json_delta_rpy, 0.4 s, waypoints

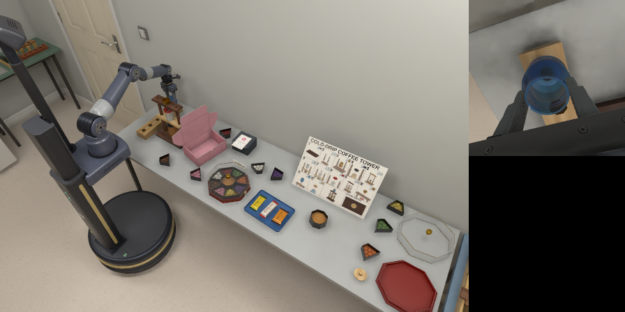R 700 111 130, 0 0 -100, 0 -100 0, 53. Base. Camera -495 -1353 1476, 54 42 -73, 58 -81 -4

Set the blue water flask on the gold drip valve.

{"arm": {"position": {"x": -4.0, "y": -4.9, "z": 147.3}, "rotation": {"roll": 0.0, "pitch": -0.1, "yaw": 0.0}, "grip": 0.42}}
